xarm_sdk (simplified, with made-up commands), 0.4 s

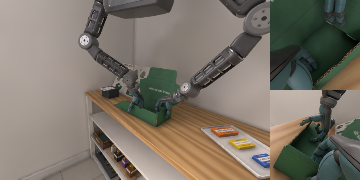R 56 -154 830, 1 16 -99, 14 98 16, 38, tips 15 17 124, 24 69 125, 6 71 125, -10 41 60. L 23 15 807, -33 9 -94, -90 28 35, 68, tips 15 3 124, 22 -79 124, 6 -81 124, -10 -41 65. Base. Camera -619 -440 1185, 78 56 -29, 59 -81 3
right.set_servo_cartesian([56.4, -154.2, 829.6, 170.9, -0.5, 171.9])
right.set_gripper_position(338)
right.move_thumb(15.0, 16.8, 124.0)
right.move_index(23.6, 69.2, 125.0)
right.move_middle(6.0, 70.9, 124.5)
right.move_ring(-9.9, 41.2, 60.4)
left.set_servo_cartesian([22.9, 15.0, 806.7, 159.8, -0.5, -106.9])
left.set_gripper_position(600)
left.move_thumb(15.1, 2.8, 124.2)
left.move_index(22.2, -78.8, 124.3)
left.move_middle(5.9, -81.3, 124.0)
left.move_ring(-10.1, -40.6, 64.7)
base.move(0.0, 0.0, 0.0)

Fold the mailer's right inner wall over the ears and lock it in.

right.set_servo_cartesian([54.6, -162.5, 812.1, 172.1, -0.5, 172.0])
right.set_gripper_position(220)
right.move_thumb(15.0, 25.4, 123.3)
right.move_index(23.8, 66.1, 125.1)
right.move_middle(6.4, 64.4, 124.4)
right.move_ring(-9.9, 40.8, 60.2)
left.set_servo_cartesian([16.1, 20.5, 794.2, 157.4, 0.2, -107.3])
left.set_gripper_position(650)
left.move_thumb(15.5, -0.4, 125.1)
left.move_index(23.5, -88.5, 125.5)
left.move_middle(5.8, -86.6, 125.1)
left.move_ring(-10.0, -40.6, 64.2)
base.move(-0.1, 0.1, 0.0)
